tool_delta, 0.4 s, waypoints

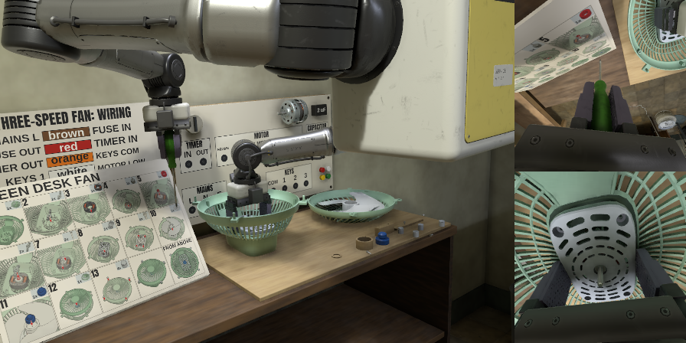R -42 348 1070, -1 100 1, 84 1 54, 87. L -199 137 937, 0 100 0, 100 0 8, 19. Base. Camera 431, -1 20 98, 100 6 0

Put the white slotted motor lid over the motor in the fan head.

R499500502500500500507 L500500500500500500492
